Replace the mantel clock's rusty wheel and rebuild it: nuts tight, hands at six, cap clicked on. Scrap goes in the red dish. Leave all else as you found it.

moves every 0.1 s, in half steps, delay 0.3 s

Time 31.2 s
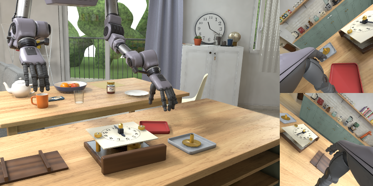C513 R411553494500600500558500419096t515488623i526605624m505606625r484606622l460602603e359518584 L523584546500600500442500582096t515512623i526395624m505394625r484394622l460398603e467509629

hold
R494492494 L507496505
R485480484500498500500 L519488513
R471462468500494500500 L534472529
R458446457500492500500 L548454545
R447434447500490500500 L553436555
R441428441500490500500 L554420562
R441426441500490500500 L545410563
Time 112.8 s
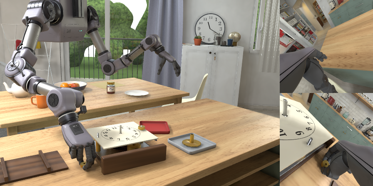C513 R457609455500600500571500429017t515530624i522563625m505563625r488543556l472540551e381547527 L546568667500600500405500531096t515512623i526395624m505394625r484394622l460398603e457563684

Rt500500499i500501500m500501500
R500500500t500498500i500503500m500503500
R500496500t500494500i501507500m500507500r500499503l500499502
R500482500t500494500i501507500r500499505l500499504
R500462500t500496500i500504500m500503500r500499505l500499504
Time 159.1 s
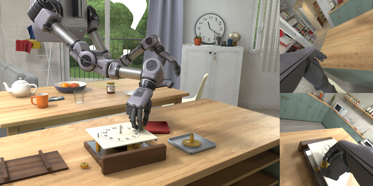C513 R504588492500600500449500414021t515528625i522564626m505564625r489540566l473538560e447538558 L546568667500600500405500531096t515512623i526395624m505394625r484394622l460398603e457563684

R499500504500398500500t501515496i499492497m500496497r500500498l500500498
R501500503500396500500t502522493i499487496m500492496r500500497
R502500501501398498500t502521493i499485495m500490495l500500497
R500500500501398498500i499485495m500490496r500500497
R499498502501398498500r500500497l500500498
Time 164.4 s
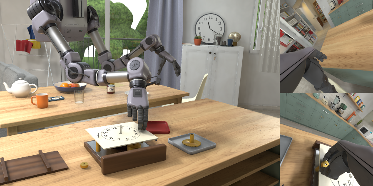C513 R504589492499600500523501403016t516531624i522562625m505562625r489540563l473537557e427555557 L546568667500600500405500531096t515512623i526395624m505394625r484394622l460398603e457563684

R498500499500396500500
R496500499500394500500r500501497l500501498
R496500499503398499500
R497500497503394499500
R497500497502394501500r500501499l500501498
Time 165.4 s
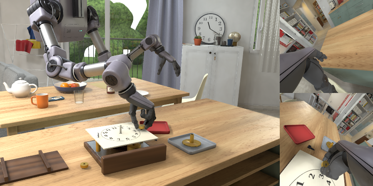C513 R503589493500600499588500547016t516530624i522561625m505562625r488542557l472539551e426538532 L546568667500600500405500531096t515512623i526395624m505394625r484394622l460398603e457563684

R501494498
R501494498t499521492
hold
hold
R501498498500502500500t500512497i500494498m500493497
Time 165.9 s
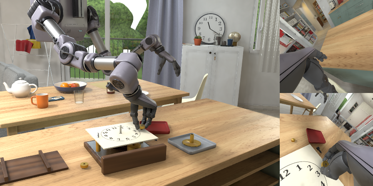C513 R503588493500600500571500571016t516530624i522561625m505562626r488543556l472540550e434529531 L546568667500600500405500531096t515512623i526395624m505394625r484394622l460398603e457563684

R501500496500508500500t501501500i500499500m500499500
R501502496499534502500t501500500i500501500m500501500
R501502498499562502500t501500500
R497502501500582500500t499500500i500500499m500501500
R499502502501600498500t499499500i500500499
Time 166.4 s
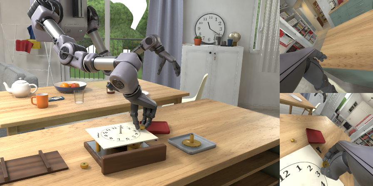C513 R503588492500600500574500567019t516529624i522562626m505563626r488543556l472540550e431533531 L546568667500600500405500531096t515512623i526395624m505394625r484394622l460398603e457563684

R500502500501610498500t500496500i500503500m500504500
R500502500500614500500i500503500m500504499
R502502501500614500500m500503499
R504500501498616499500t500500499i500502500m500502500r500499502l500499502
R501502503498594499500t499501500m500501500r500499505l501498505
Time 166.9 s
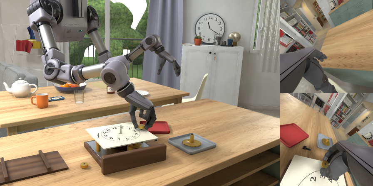C513 R503588492500600501600500492025t516526624i522566625m505566626r488543556l472540550e414552540 L546568667500600500405500531096t515512623i526395624m505394625r484394622l460398603e457563684

R501502503497550501500r500499505l501497506
Rm500499500r500499506l500499505
Rr500499505l500500504
Rr500499504
Rl500500502
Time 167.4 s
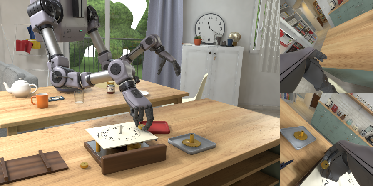C513 R504588492500600500569500428028t515525624i522568625m505569625r488541561l473537556e419557552 L546568667500600500405500531096t515512623i526395624m505394625r484394622l460398603e457563684

R500500500500500500500r500500501
R498502499r500500501
hold
hold
hold
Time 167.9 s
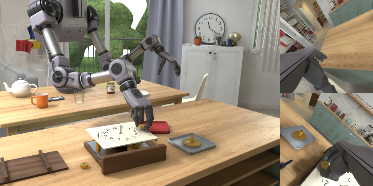C513 R504588492500600500569500428027t515525624i522568625m505568626r489540566l473538559e419557552 L546568667500600500405500531096t515512623i526395624m505394625r484394622l460398603e457563684

R500498500500498500500t500502500i500498500m500498500
R500496500500496500500t500505500i499495500m500494500
R500496500502496501500t500505500i499495500
R502498501502490501500t500505500i499494500m500494500
R500500500500460500500t500501499i500498499m500498499
R500500500500428500500t501510497i500495498m500495497r500500499l500500499
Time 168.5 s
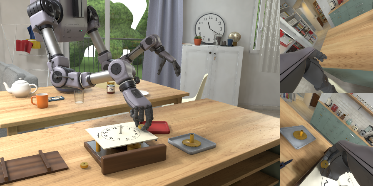C513 R503588492500600500571500430021t515528625i522565626m505564626r489540566l473538559e418557551 L546568667500600500405500531096t515512623i526395624m505394625r484394622l460398603e457563684

R498500499500410500500t502519494i499492497m500492496r500500497l500500497
R500498500501406498500t502523492i499488496m500490495
R499498502501406498500m500490496r500500497l500500497
R500498500503404499500t502521493i499488496r500500497l500500498
R500498500502406501500l500500498
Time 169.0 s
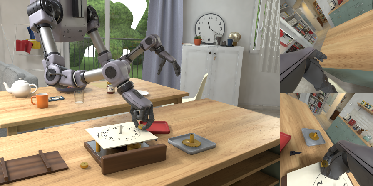C513 R503588492499600500598501480017t515531624i522564625m505562625r489540564l473538557e414552541 L546568667500600500405500531096t515512623i526395624m505394625r484394622l460398603e457563684

R500498500500412500500r500500497l500500498
R500498500501418498500
R500498500501430498500t503521493r500501497l500501498
R500496500500456500500
R499496502499484502500
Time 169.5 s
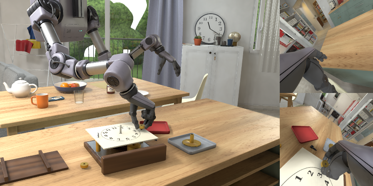C513 R503588492500600500583500555016t514531624i522564625m505562625r489540559l473538554e427537532 L546568667500600500405500531096t515512623i526395624m505394625r484394622l460398603e457563684

Rr500501498l500501499
R500498500
R500498500500500500500
Rr500501500l500501499
hold
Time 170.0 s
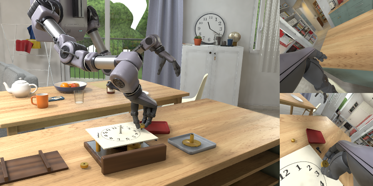C513 R503587492500600500571500571016t514531624i522564625m505562625r488542556l472539552e435529531 L546568667500600500405500531096t515512623i526395624m505394625r484394622l460398603e457563684

hold
R500494500
R500486500
R502478501500506500500
R506476502500514500500
R513484507500530500500
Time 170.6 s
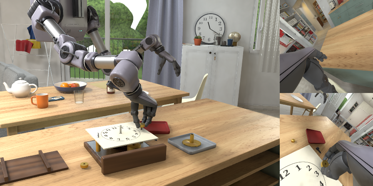C513 R503586492500600500571500571016t514531624i522564625m505561625r488543556l472540551e434529531 L546568667500600500405500531096t515512623i526395624m505394625r484394622l460398603e457563684

R519494511500548500500
R524506515500562500500
R526512516500570500500
R530516517501574498500
R529520515501574498500
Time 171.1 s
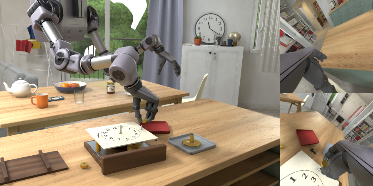C513 R507583494499600500589501545016t514531624i522564625m505561625r488543556l472540551e426539533 L546568667500600500405500531096t515512623i526395624m505394625r484394622l460398603e457563684

R529526515500574500500
R529530515500572500500
R531534515498572499500
R529540515497572501500t504521493i499488496
R527548514499570502500
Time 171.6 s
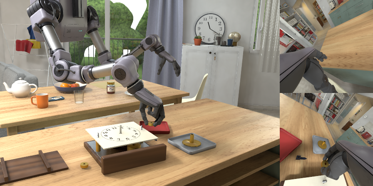C513 R514588498500600501598500482016t514531624i522564625m505561625r488543556l472540551e425550546 L546568667500600500405500531096t515512623i526395624m505394625r484394622l460398603e457563684

R527554514500564500500
R519560511497548501500
R512560508497532501500
R505548504
R502534501500506500500
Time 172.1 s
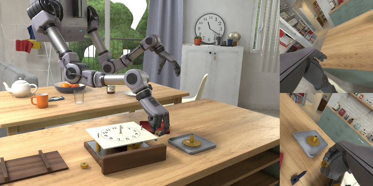C513 R521601501500600501574501432016t516531624i522564625m505561625r488543556l472540551e433552560 L546568667500600500405500531096t515512623i526395624m505394625r484394622l460398603e457563684

R499518497
hold
hold
hold
hold
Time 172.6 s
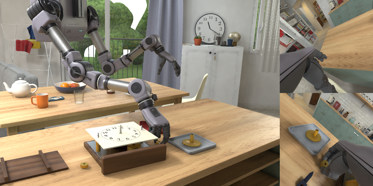C513 R521608502500600501569500427016t516531624i522564625m505561625r488543556l472540551e435551561 L546568667500600500405500531096t515512623i526395624m505394625r484394622l460398603e457563684

hold
R501498498
hold
hold
Rt501521492
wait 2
L501500496498500499500
L503500491494502498500
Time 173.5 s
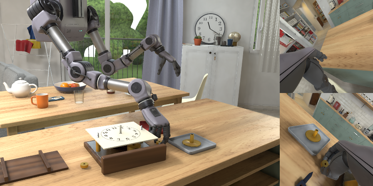C513 R521608501500600501569501427016t515531624i522564625m505561625r488543556l472540551e436551561 L546568667500600500405500531096t515512623i526395624m505394625r484394622l460398603e457563684

L507500479489504494500
L513498469482504491500
L515498457474506489500
L517494447467506486500
L516488438459508485500
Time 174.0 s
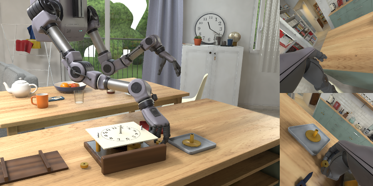C513 R521608501500600501569500427016t515531624i522564625m505561625r488543556l472540551e436551561 L547568664503600495406504533096t515512623i526395624m505394625r484394622l460398603e456563685

L515480429450508484500
L514470426442506484500
L509460427433502485500
L505448432426500488500
L502438441420498491500
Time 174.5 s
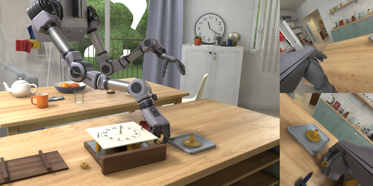C513 R521608501500600501569500427016t515531624i522564625m505561625r488543556l472540551e436551561 L552565647513591461410527533096t515512623i526395624m505394625r484394622l460398603e453565686

L500428458413496494500
L499426478407492499500
L500424500403488504500
Rt503521493i499487496 L504426525398484506500
L508434548399482511500
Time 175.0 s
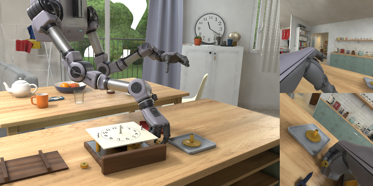C513 R521608501500600501569500427016t515531624i522564625m505561625r488543556l472540551e436551561 L553548630520546413413549505096t515512623i526395624m505394625r484394622l460398603e447567689

L511446570397478516500
L515462584395476522500
L515486590398472525500
L515510595399470532500
L511534589406470537500
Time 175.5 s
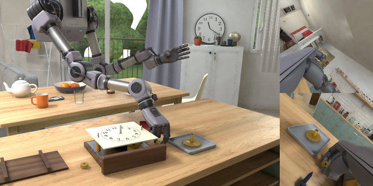C513 R521608501500600501569501427016t515531624i522563625m505561625r488543556l472540551e436551561 L556529641535466413413522456096t515512623i526395624m505394625r484394622l460398603e440569692

L508556577413472541500
L501572558421474544500
L493584538426478546500
L486588521434482547500
L479590505443486548500
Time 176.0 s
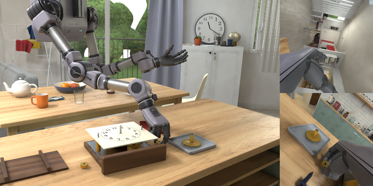C513 R521608502500600501569501427016t515531624i522563625m505561625r488543556l472540551e436551561 L560535665569432474432452445096t515512623i526394624m505394625r484394622l460398603e436570690

L474584491450490546500
L470576483457494544500
L469566478462498540500
L470554477471500534500
L472544477477500528500
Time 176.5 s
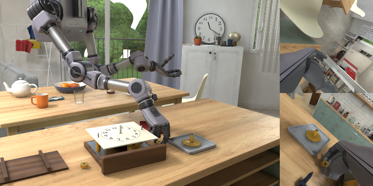C513 R521608501500600501569501427016t515531624i522563625m505561625r488543556l472540551e436551561 L556558669592463514467409475096t515512623i526394624m505394625r484394622l460398603e433570687

L476532479482500521500
L484522486488500515500
L492510493495500509500
hold
L500500500
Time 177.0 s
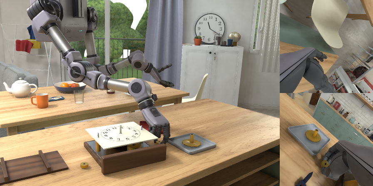C513 R521608501500600501569500427016t515531624i522563625m505561625r488543556l472540551e436551561 L548571664598492520492400497096t515512623i526395624m505394625r484394622l460398603e432570686

hold
hold
Rt502514496i499492498m500494498 L500504500t500498501i500502501m500502500r500502500l500502501
R500500500500498500500t500503499i500498499m500499499 L500510500t500495501i499505501m500506500r501506500l501504502
Rt500499500i500501500m500501500 L500512500t500492501i499509501m500509500r501509500l501506503
R500500500500500500500 L500512500t500490501i499510500m500510500r501510500l501506503
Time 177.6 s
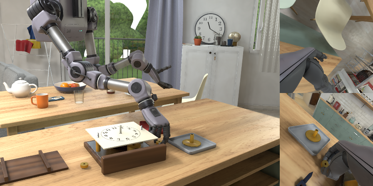C513 R521608501500600501569501427016t515531624i522563625m505561625r488543556l472540551e436551561 L548572663598495520495400498096t515512623i526395624m505394625r484394622l460398603e432570686

Ri500501500m500501500 L500512500t500489500i499510500m500511500r501510500l501506503
Rt500499500i500501500 L500512500t500489500i499509500m500511500r501510500l502507503
R500498500t500497500i500504500m500504500 L500512500t500489500i499510500m500511500r501511500l502508502
R500496500t500492500i501507500m500509500r500499504l500499503 L500512500t500490500i499510500m500511500r501511500l502509501
R500482500t500492500i501508500m500510500r500498506l501498505 L500512500t500489500i499511500m500511500r501511500l502510500
